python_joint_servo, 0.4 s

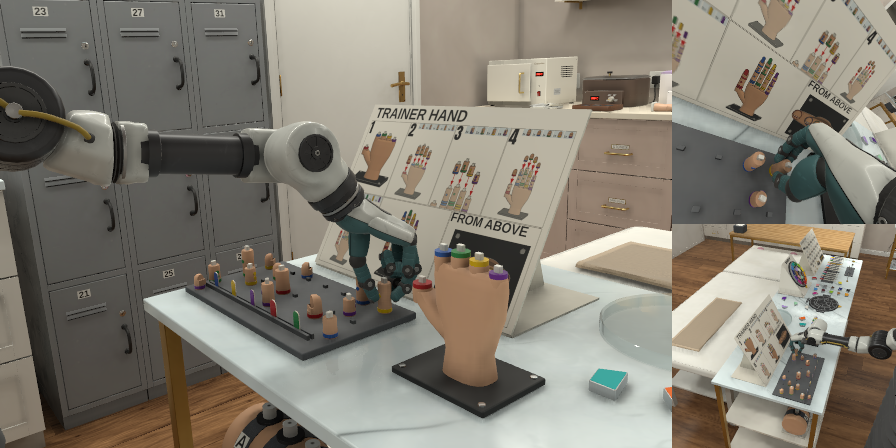R joints 28 15 54 6 -46 12, 574 -401 40, 0 0 -100, 95 -31 0, 11, tips 15 34 124, 24 59 125, 6 61 125, -10 40 63, -21 39 57. Torso joints 453. Base. Camera 44 -991 331, 59 77 -24, 78 -62 -5
arm.servo_j([0.484, 0.262, 0.941, 0.096, -0.804, 0.218])
arm.gripper.move(0.011)
arm.move_thumb(0.015, 0.034, 0.124)
arm.move_index(0.024, 0.059, 0.125)
arm.move_middle(0.006, 0.061, 0.125)
arm.move_ring(-0.010, 0.040, 0.063)
arm.move_little(-0.021, 0.039, 0.057)
torso.move(0.453)
base.move(0.000, 0.000, 0.000)

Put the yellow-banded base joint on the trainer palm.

arm.servo_j([0.477, 0.266, 0.977, 0.099, -0.833, 0.220])
arm.gripper.move(0.000)
arm.move_thumb(0.017, 0.047, 0.120)
arm.move_index(0.022, 0.051, 0.123)
arm.move_middle(0.006, 0.055, 0.123)
arm.move_ring(-0.010, 0.040, 0.059)
arm.move_little(-0.021, 0.039, 0.054)
